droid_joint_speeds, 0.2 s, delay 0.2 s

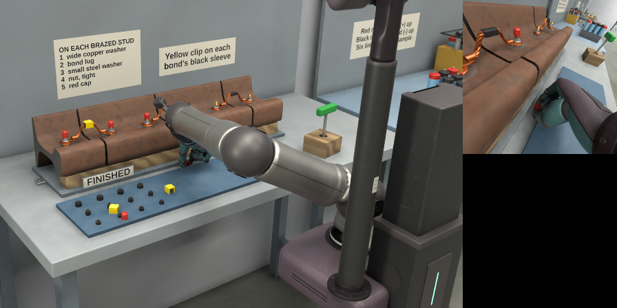R joints -80 61 -83 97 27 52 90, 559 134 815, 37 6 -93, 17 -99 0, 3, tips 16 33 124, 16 59 126, 7 44 68, -10 41 60, -22 41 55. Torso joints 472. Base. Camera -712 1003 1539, 71 -57 -41, -61 -79 4

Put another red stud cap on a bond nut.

[-0.14, -0.11, -0.14, 0.05, -0.09, 0.09, -0.03, 1.00, 0.000, 0.000, 0.000, 0.000, 0.000, 0.000, 0.000, 0.000, 0.000, 0.000, 0.000, 0.000, 0.000, 0.000, 0.000, 0.000, 0.000, 0.000, 0.00]
